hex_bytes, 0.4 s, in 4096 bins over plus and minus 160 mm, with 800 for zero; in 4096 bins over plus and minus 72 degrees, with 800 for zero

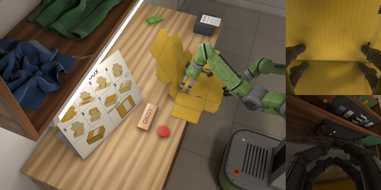R 444 1212 914, -75 64 -18, 23 0 -97, 0, tips 18 -5 146, 18 8 146, -18 6 146, -18 -6 146. L 238 1120 911, -20 98 10, -38 2 -92, 96, tips 19 56 146, 18 -56 146, -18 -55 147, -18 56 146. Base. Camera 1999, 0 81 59, 100 0 0

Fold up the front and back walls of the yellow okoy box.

7FC7F1807800800800FF88008008008008008008008008008008008008008008008008008003D57F280A7FF800800800800800800800800800800800800
